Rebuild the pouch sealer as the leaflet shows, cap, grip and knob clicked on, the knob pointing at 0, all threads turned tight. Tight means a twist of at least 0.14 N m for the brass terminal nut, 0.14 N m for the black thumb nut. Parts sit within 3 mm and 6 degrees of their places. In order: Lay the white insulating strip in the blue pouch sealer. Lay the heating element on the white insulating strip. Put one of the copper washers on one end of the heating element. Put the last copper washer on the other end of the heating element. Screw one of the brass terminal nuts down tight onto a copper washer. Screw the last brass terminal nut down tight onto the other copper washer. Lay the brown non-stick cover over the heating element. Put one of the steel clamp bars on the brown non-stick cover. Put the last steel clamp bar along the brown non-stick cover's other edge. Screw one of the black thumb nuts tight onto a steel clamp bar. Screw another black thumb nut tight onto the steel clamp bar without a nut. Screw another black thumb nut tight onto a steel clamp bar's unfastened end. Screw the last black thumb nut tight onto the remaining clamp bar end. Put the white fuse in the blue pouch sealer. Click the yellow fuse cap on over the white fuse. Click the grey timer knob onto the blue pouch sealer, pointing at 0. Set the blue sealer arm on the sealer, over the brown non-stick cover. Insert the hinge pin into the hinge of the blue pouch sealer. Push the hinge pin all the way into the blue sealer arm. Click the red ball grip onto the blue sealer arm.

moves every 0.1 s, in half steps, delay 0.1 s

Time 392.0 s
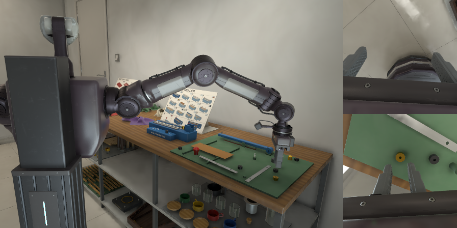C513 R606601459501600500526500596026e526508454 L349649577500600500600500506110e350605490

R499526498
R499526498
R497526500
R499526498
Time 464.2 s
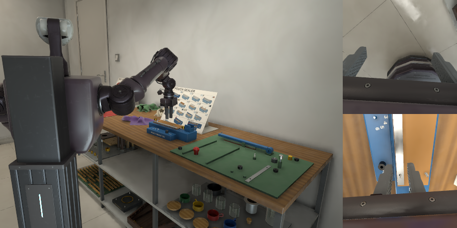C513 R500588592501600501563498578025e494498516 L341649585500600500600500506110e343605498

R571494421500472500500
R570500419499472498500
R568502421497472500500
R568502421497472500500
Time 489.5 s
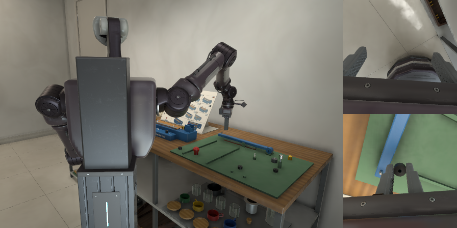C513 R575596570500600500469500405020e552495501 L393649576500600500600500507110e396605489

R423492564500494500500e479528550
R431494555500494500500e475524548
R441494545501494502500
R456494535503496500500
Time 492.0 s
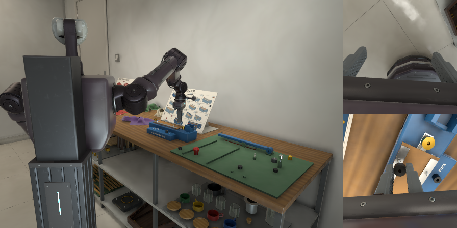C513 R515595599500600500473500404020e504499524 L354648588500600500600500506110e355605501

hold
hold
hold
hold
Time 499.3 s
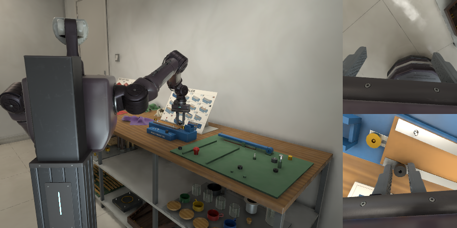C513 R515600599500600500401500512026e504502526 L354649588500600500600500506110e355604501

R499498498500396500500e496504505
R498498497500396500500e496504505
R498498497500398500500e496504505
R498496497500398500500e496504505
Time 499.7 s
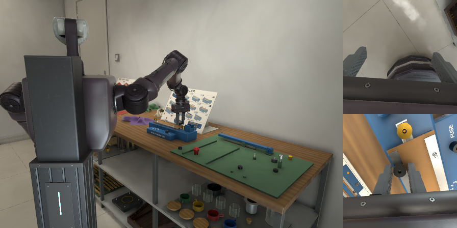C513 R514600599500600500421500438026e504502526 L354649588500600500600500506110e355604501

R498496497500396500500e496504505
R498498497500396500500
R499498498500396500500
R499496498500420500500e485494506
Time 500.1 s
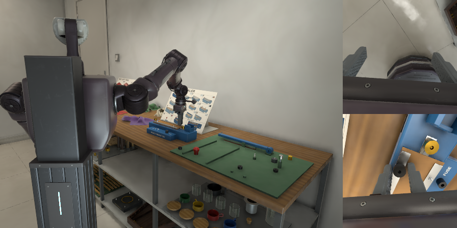C513 R514600599500600500489500401026e502500526 L354649588500600500600500506110e355604501

R498498497500464500500
R499498496500492500500
hold
hold
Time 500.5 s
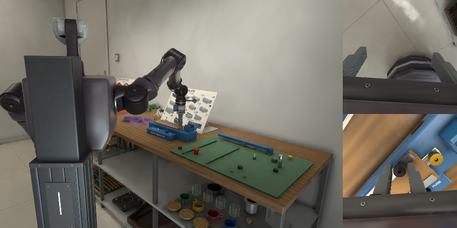C513 R514599599500600500505500400026e502499526 L354649588500600500600500506110e355605501

R499498498500500500474
hold
hold
R498498497
hold
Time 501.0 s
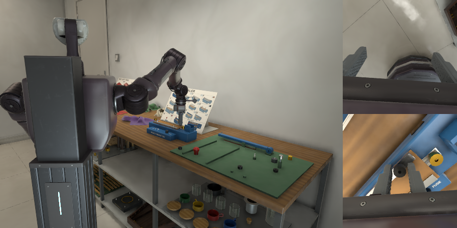C513 R515600599500600500505500400022e502499526 L354649588500600500600500506110e355605501

hold
R498498497500524500500
R498498497500566500500
R498498497502594499500
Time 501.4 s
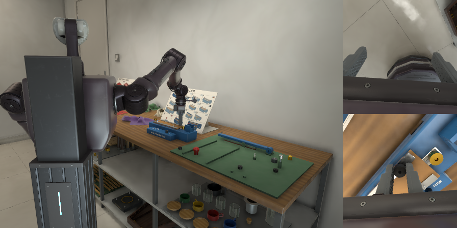C513 R515600599500600500491500400020e503500526 L354649588500600500600500506110e355605501

R496498498502602499500
R497498500500604500500
R499498498500604500500
R499498498502602499500e516530505
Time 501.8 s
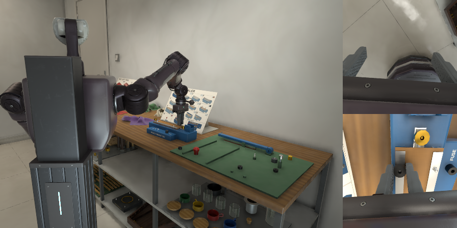C513 R515600599500600499424500435020e506505526 L354649588500600500600500506110e355605501

R499498498502602499500
R499498498502604499500
R499498498502604499500
R499498498502602499500
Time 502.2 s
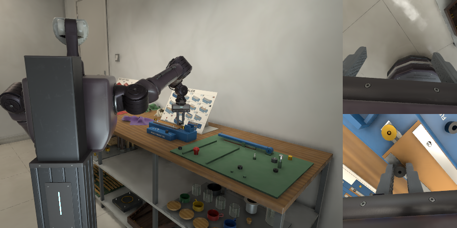C513 R515600599500600499402500518020e510509526 L354649588500600500600500506110e355605501

R499498498502602499500e501510504
R499498498502604499500e496502505
R500498497502604499500
R500498497502604499500e495502506
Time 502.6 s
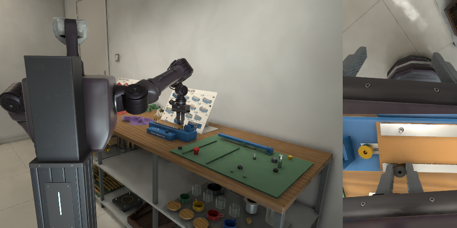C513 R515600599500600500435500576020e511511526 L353649588500600500600500506110e355604501

R500498497500602500500e490496507
R500496497500602500500
R500496497500604500500e496504505
R500496497500604500500e492500506
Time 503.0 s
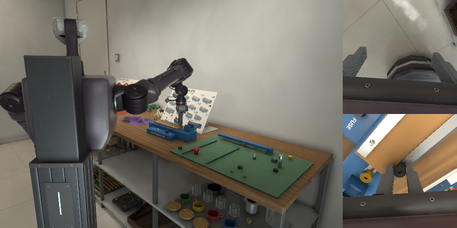C513 R515600599500600500508500600020e511511526 L353649588500600500600500506110e355604501

R499496496499604498500e492500506
R499496496499604498500e495504506
R499496496500602500500e495500506
R499496496500602500500
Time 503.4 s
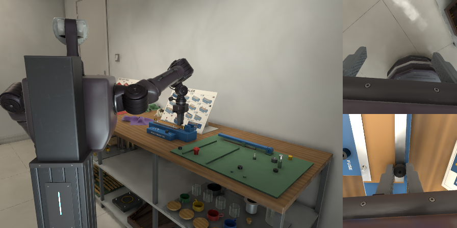C513 R515600599500600500576500565020e511510525 L354649588500600500600500506110e355604501

R499496496499604498500e492502506
R499496496499604498500e489498508
R499496496500604500500e491500509
R499496496500602500500e493500508
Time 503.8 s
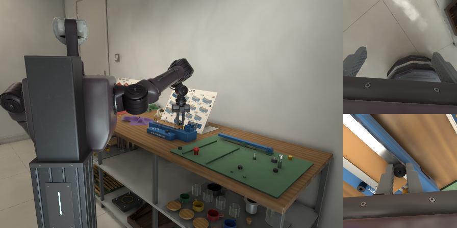C513 R515600599500600500600500492020e511510525 L353649588500600500600500506110e355605501

R498496497500602500500
R498496497500580500500
R498496497500538500500
R498496497500510500500
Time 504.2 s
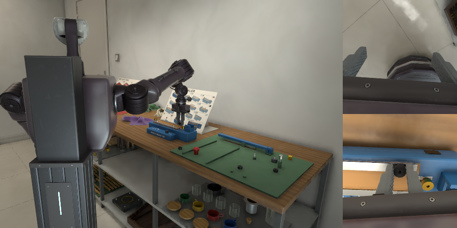C513 R515600599500600500575500434020e512512525 L354649588500600500600500506110e355605501

hold
hold
R498496497500500500510
R498496497500500500506
hold
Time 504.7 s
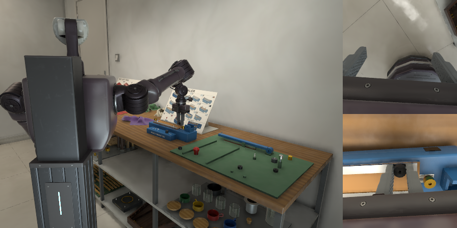C513 R515600599500600500574500432025e512512526 L354649588500600500600500506110e355605501

hold
R499498496500476500500
R499498496500434500500
R498498497499406498500
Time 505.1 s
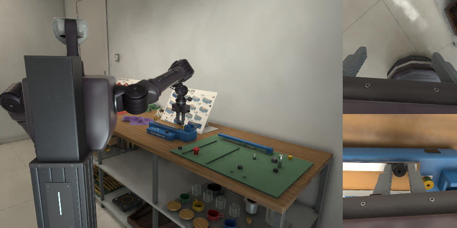C513 R515600599500600500587500451026e511510525 L354649588500600500600500506110e355604501

R499498498500398500500
R499498498500396500500
R499496498500396500500
R498496497500398500500
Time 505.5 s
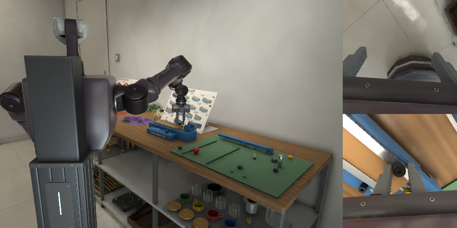C513 R515600599500600500596500527026e508506526 L354649588500600500600500506110e355604501

R499498496502398499500
R499498498502396499500
R499498498500396500500
R499498498500398500500e489498508
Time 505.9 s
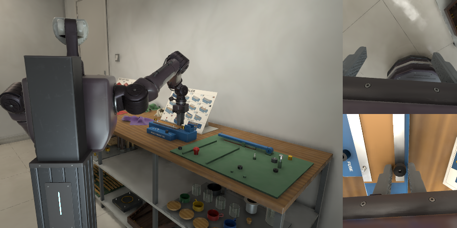C513 R515600599500600500548500587026e504502526 L354649588500600500600500506110e355604501

R499496498500398500500e495504506
R499498498500398500500e496506505
R499498498500398500500e496506505
R498498497500396500500e496504505
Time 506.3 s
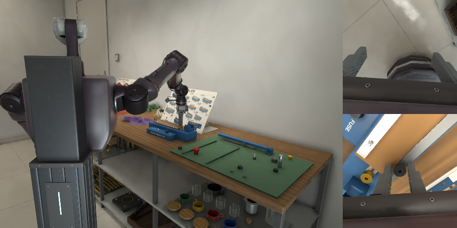C513 R515600599500600500464500593026e504502526 L354649588500600500600500506110e355605501

R498496497502396499500e495500506
R499496498502396499500e496502505
R497498500500396500500e496506508
R497498500500398500500e496508508
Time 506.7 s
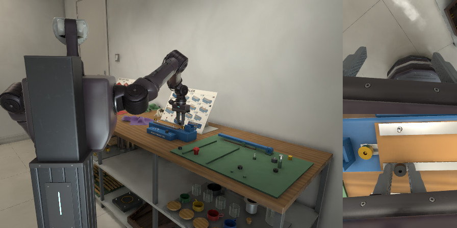C513 R515600599500600500413500549026e504502526 L354649588500600500600500506110e355604501

R498498497500398500500e496506505
R498498497500398500500e496504505
R498496497500396500500e495502506
R498498497500396500500e496504508
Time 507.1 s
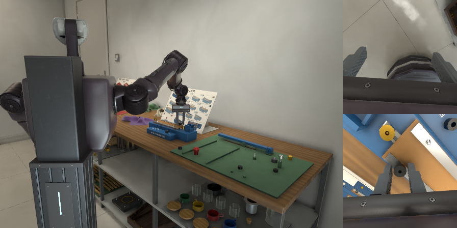C513 R515599599500600500404500473026e504502526 L354649588500600500600500506110e355605501

R498498497500398500500e495504506
R499498498500398500500e496504505
R498496497500396500500e498506507
R498498497500396500500e498506507
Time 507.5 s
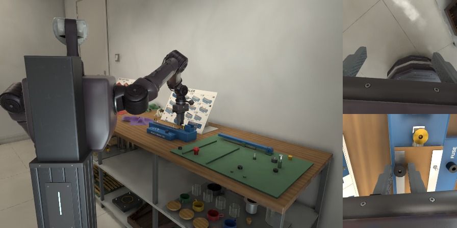C513 R514599599500600500460500408026e504502526 L354649588500600500600500506110e355604501

R498498497500398500500
R498498497500420500500
R498496497500462500500
hold
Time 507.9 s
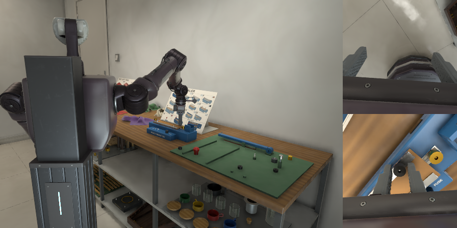C513 R514600599500600500505500400026e502500526 L353649588500600500600500506110e355605501

R499498498500500500500
R499498498
hold
R499496498502500499474
hold
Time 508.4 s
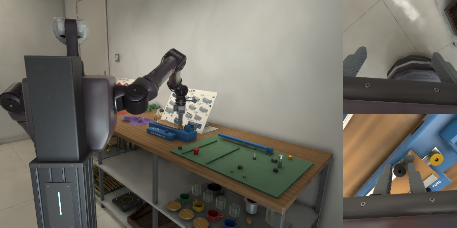C513 R514600599500600500505500400026e502500526 L354649588500600500600500506110e355605501

R498498497
hold
hold
hold
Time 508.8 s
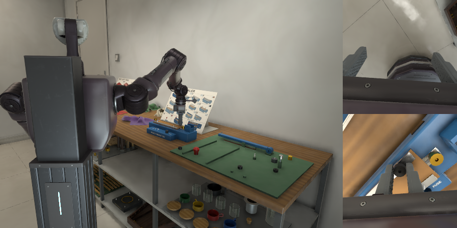C513 R514600599500600500505500400020e502500526 L354649588500600500600500506110e355605501

R498498497500524500500e505514506
R498498497500566500500
R499498498500594500500
R499498498500602500500
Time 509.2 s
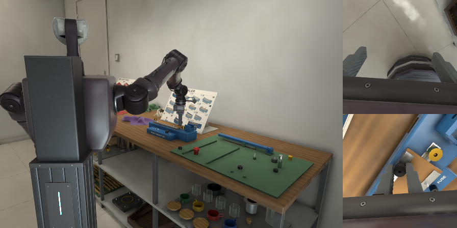C513 R514600599500600500473500404020e505502526 L354649588500600500600500506110e355605501

R499498498500602500500e515530507
R499498498500602500500
R499498498501604502500
R499498498501604502500
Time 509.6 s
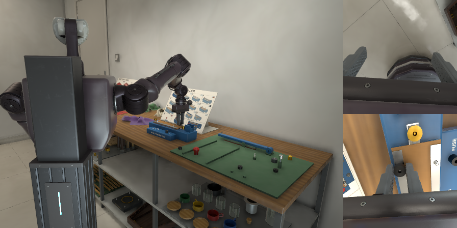C513 R514600600500600500413500451020e509507526 L354649588500600500600500506110e355605501

R499498498500604500500
R499498498500602500500
R499498498502602499500
R500498497502604499500e496504505
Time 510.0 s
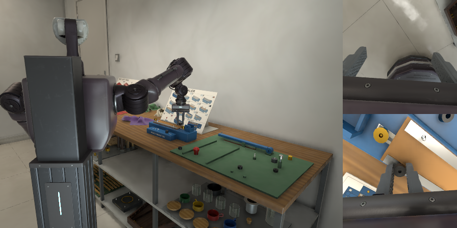C513 R515600600500600500404500527020e511511526 L354649588500600500600500506110e355605501

R500498497500604500500
R499498496500602500500e495500506
R499498496502602499500e494494505
R499498496502604499500
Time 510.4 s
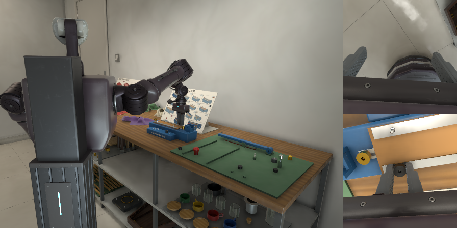C513 R515600599500600500451500587020e511510526 L354649588500600500600500506110e355604501

R499496496500604500500e496506508
R499496496500604500500e491500509
R498496497500602500500e491500509
R498496497500602500500e493502508
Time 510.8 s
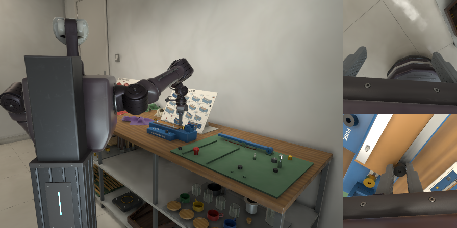C513 R515600599500600500527500596020e511510526 L353649588500600500600500506110e355605501

R498496497500604500500e493502508
R498496497500604500500
R498496497500604500500e495502506
R498496497500602500500e490496507
